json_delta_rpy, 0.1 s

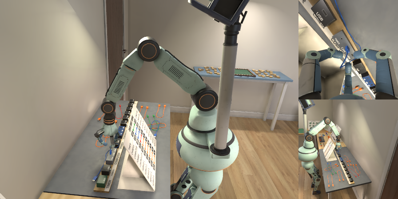R 473 61 95, 1 0 -100, 49 -87 0, 29, tips 0 -23 133, 20 11 132, -19 11 132. Base. Camera 207 1064 843, 5 -91 -41, -100 -8 4

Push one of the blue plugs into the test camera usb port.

{"arm": {"position": {"x": 0.1, "y": 0.0, "z": 11.7}, "grip": 0.21}}
